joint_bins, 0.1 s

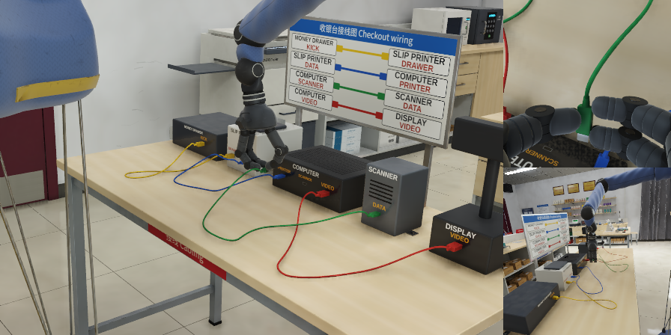R joints 88 24 -120 102 -72 -13 74, 689 -155 895, 4 -22 -98, -8 97 -22, 8, tips 0 -17 160, 15 13 159, -15 13 159. Torso joints 890. Base. Camera -562 -1204 1426, 72 63 -31, 67 -74 4

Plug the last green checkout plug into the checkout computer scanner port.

126 129 128 121 128 129 129 0 128 128 128 128 128 128 128 128 128 128 128 128 128
